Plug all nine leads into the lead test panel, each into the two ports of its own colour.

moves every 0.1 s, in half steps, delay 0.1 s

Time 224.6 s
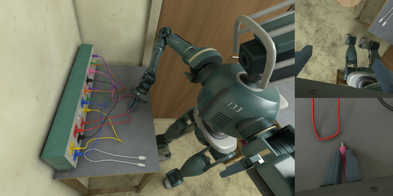C550 R503682377460580454425500566010e547606466 L558578253500600500465500594110e622554228

R480404563500500500500
R471402582502504500500e596484530
R464412594502510500500e589494521
R454426603500520500500e573502514
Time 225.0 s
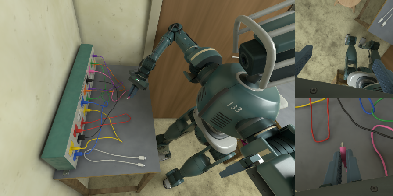C550 R499664389460580455425500567010e564601473 L558578253500600500465500594110e622554228

R445438611500530500500e556502509
R439450616500542500500e536504504
R435458618500550500500e520502501
R437462620502554500500e508502500
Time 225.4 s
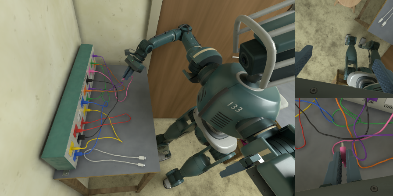C550 R489650412452579463440501580010e577602475 L558578253500600500465500594110e622554228

R435462618502552500500
R421476605500550502500
R402496588500544502500
R388520567502534500500
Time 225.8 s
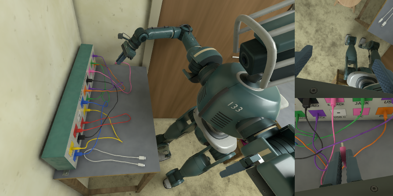C550 R475643436442580483473501596010e575601474 L558578253500600500465500594110e622554228

R383540551502524500500
R396572534
R415596519
R444606497
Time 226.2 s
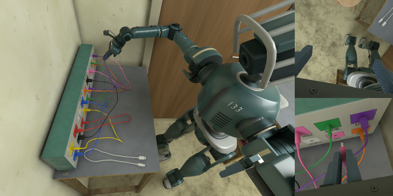C550 R452650448440580494491501600010e557601470 L558578253500600500465500594110e622554228

R467600476
R485570457
R493538449
R496514464
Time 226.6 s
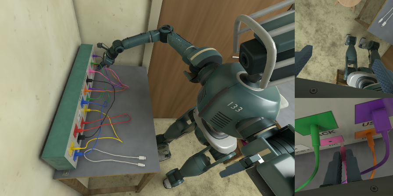C550 R443669445440580495492500600010e546604465 L558578253500600500465500594110e622554228

hold
hold
hold
hold
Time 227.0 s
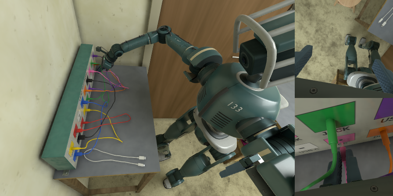C550 R443671440440580494491500600010e544604464 L558578253500600500465500594110e622554228

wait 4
R498502498498500500500
R494504498498498500500
R490504497
R486502499
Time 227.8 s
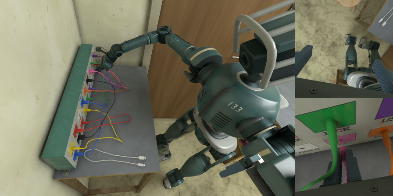C550 R442671440440580493491501600010e543604464 L558578253500600500465500594110e622554228

R488500499
R488498499
hold
hold
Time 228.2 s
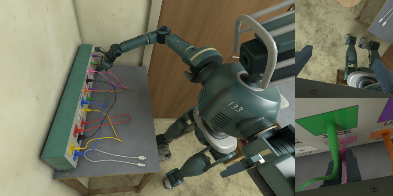C550 R441671440441580493490501600010e542605463 L559578253500600500465500594110e622554228

R502498502
R512498503
R516502501
hold
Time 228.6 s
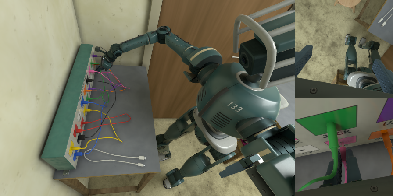C550 R442671440440580493490501600010e543604464 L558578253500600500465500594110e622554228

R502500500
hold
hold
hold
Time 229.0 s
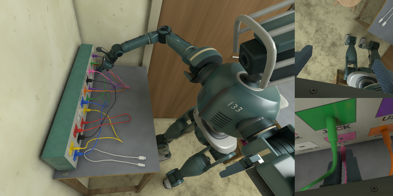C550 R443671440440580493490501600010e544604464 L558578253500600500465500594110e622554228

hold
R500500502
hold
hold
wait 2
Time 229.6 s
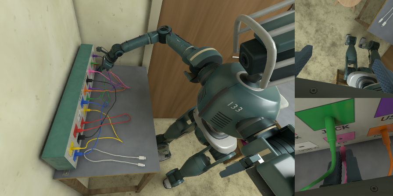C550 R443671440440580493490501600010e544604464 L558578253500600500465500594110e622554228

R498498500500500498500
R496498498500500496500
R490498497
R486500497500500498500
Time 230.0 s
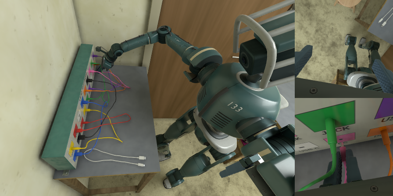C550 R443671440441581493490501600010e544604464 L558578253500600500465500594110e622554228

R486500499
R490500499
R494500500
hold
